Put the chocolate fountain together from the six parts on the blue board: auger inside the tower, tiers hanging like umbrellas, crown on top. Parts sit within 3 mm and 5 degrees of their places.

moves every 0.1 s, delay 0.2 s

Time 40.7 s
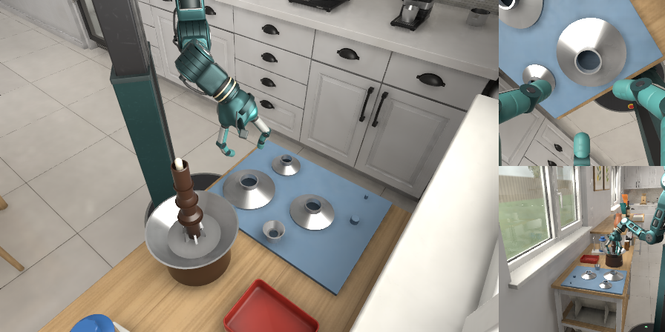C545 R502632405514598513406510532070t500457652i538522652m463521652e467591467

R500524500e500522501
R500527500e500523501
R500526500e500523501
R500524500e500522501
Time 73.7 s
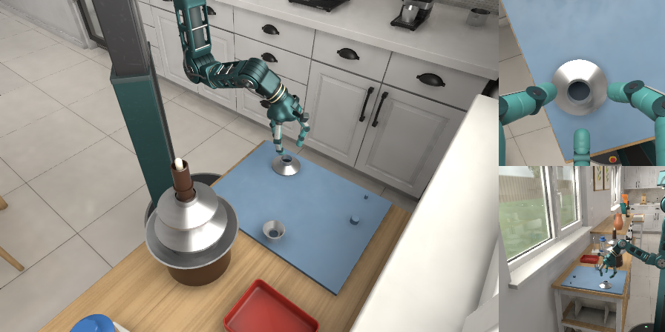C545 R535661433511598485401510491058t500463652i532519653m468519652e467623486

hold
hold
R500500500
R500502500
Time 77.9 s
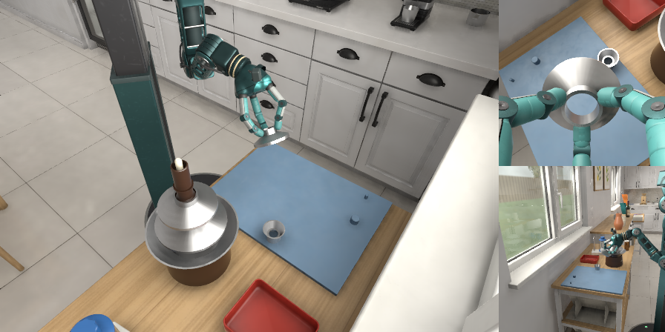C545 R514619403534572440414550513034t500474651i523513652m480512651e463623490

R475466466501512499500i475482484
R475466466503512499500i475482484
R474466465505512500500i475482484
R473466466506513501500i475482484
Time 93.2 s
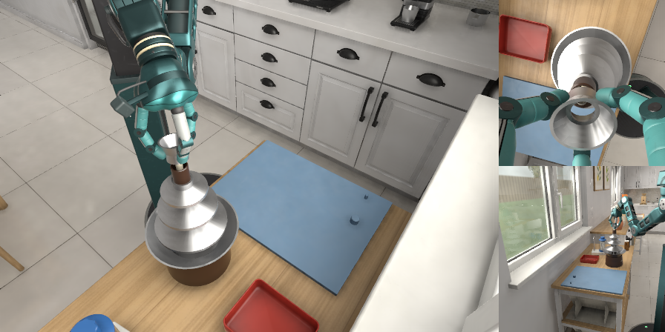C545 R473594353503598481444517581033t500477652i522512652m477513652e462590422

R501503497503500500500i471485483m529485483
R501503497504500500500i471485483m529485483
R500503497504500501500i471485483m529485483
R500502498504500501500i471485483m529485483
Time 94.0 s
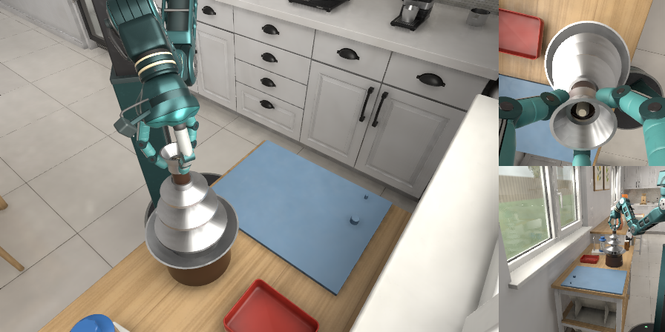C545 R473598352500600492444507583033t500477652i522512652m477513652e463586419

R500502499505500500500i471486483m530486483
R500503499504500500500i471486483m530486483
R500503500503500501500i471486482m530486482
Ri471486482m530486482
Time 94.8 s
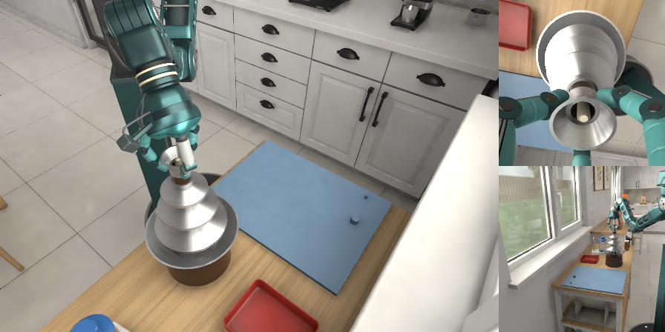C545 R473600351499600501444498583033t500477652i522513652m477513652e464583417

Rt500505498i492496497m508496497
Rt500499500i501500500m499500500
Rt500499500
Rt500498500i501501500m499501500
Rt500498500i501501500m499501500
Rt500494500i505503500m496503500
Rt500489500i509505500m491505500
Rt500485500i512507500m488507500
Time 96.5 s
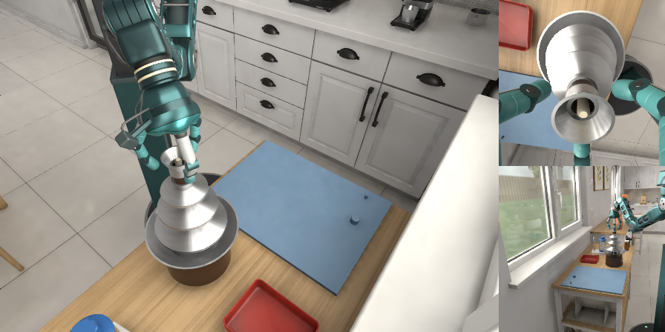C545 R473594351499600501444499583070t500456652i538522653m462522653e464580415

R499481506486494499500
R499486508483492500500
R498489511483492500500
R498490512483492500500
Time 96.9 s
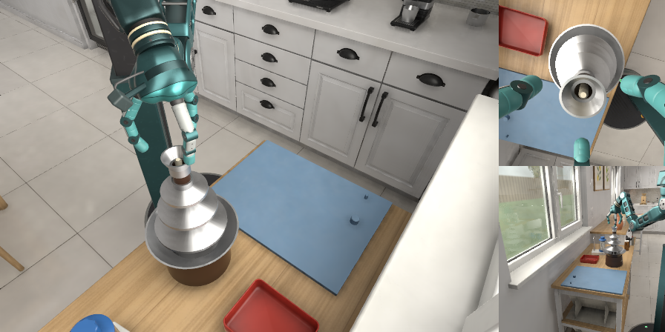C545 R473586353500598482437514577089t500447652i546526653m454527653e462583417

R498490514483493501500
R499491517482493502500
R499490519482493502500
R499490520483493502500
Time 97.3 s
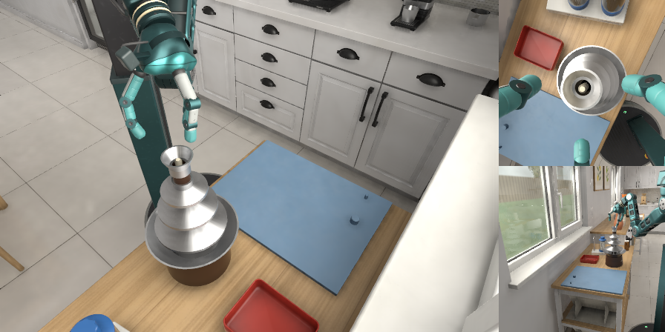C545 R472581358502590457429532563090t500447652i546527653m454527653e460593424

R499490520483493503500
R499491520483494503500
R499492517487495502500
R500494512491497502500
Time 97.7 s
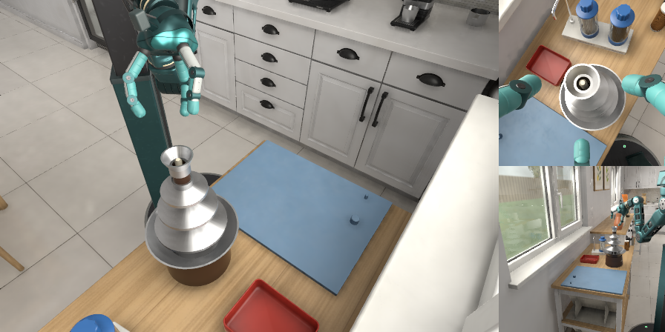C545 R472576366504577436423543546090t500447652i546527653m454527653e458602433

R500497506495498501500
hold
R500500500500500500500
hold
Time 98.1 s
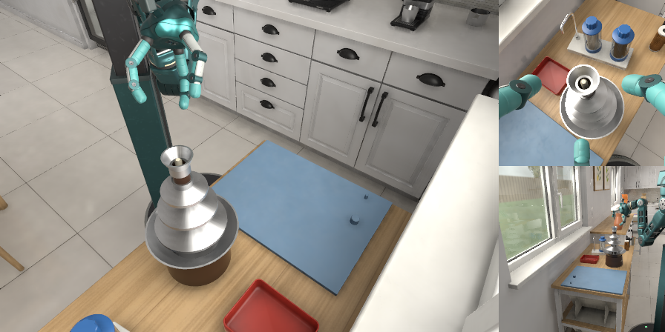C545 R472575369506571429420546540090t500447652i546527653m454527653e457605437

hold
hold
hold
hold
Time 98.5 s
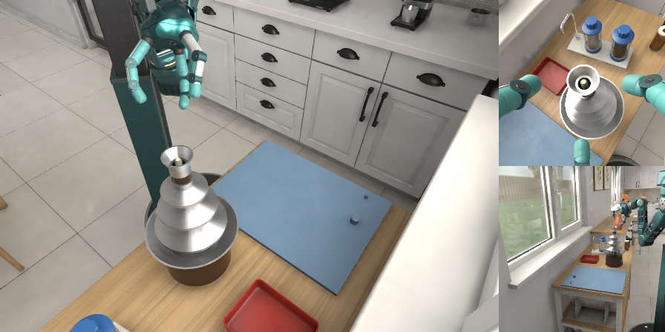C545 R472575369505571429421546540090t500447652i546527653m454527653e457605437

hold
hold
hold
hold
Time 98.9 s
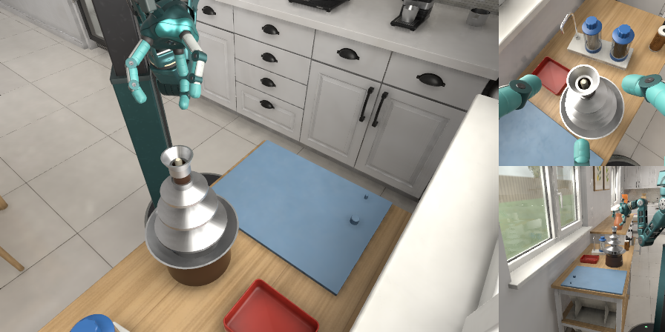C545 R472575369505571429421546540090t500447652i546527653m454527653e457605437

done
